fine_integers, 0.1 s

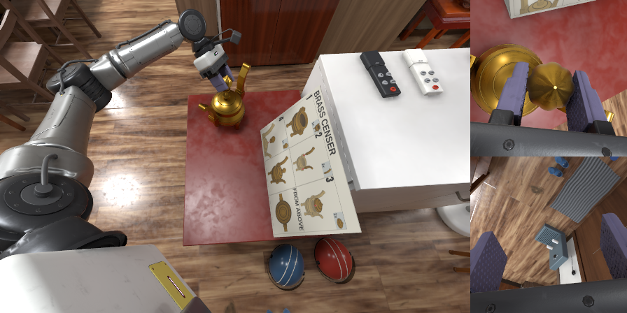R 305 -456 468, 0 0 -100, 0 -100 0, 94. L 510 378 245, 3 -67 -74, -91 -32 25, 39. Base. Head 44 68. Camera 201 40 743, 27 26 -93, 69 -72 0
30516,-45650,46783,31411,0,-3,9400,50978,37766,24490,20889,-13469,5511,3919,0,0,0,7604,11818

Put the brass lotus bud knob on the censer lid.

30538,-45657,46794,31412,-1,-1,9400,51903,38935,22597,19329,-16503,6779,2966,-3,3,0,7598,11818
